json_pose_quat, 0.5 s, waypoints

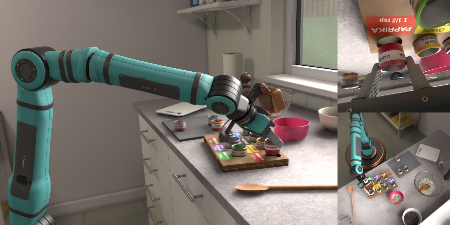R 672 -540 67, 69 -14 -71, 20 98 0, 43. Camera -75 -1156 410, 52 81 -25, 83 -56 -7
{"arm": {"position": [0.672, -0.540, 0.067], "rotation": [0.382, 0.091, 0.919, -0.038], "gripper": 0.043}}

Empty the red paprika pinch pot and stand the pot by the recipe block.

{"arm": {"position": [0.672, -0.540, 0.051], "gripper": 0.036}}
